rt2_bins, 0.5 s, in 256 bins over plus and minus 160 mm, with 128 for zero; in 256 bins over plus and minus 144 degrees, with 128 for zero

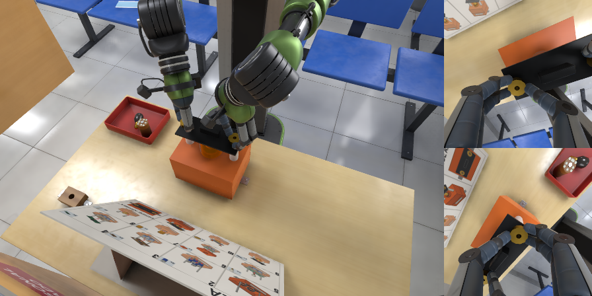R 502 -30 189, -1 0 -100, -84 -54 1, 19, tips 0 -19 145, 12 17 146, -12 17 147. L 517 95 189, 1 1 -100, -57 -82 -1, 19, tips 0 19 144, 12 -17 146, -12 -17 146. Base. Camera 888 181 693, -54 -17 -82, -27 96 -2

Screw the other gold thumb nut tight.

0 127 128 127 128 128 167 195 128 120 130 128 135 129 128 135 129 128 128 128 128 128 167 199 128 139 131 128 119 130 128 118 130 128 128 128
